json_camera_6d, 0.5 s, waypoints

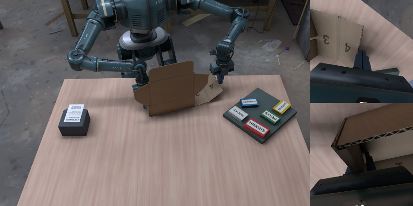R -37 13 1510, 16 88 45, 97 -23 11, 24. L 338 -113 1542, 6 70 72, 97 -22 13, 1. Base. Camera 1896, -6 -69 -72
{"right": {"position": [-0.037, 0.013, 1.510], "rotation": [-0.206, -0.417, 0.885, 0.965, -0.234, 0.114], "gripper": 0.024}, "left": {"position": [0.338, -0.113, 1.542], "rotation": [-0.247, -0.685, 0.686, 0.967, -0.215, 0.133], "gripper": 0.001}, "base": [0.000, 0.000, 0.000]}

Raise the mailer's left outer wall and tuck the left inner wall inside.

{"right": {"position": [-0.037, 0.019, 1.515], "rotation": [-0.204, -0.412, 0.888, 0.967, -0.227, 0.116], "gripper": 0.024}, "left": {"position": [0.284, -0.140, 1.494], "rotation": [-0.249, -0.687, 0.683, 0.930, 0.027, 0.366], "gripper": 0.043}, "base": [0.000, 0.000, 0.000]}
